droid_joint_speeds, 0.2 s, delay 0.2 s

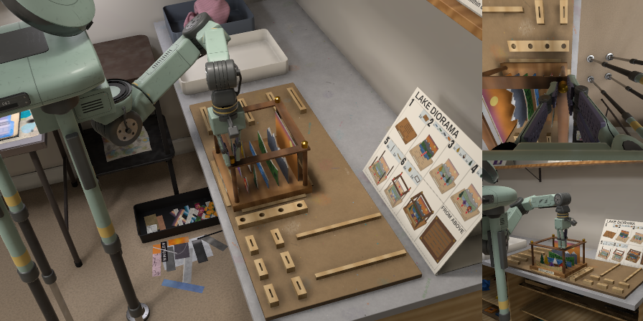R joints -20 113 66 120 58 97 -8, 469 -266 207, 0 1 -100, -99 15 0, 16. Torso joints 617. Base. Camera 117 -1370 1126, 25 73 -63, 92 -39 -9

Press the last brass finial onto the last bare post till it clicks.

[0.01, -0.04, 0.08, 0.05, 0.07, -0.06, -0.01, 1.00, -0.001, 0.000, 0.000, 0.00]
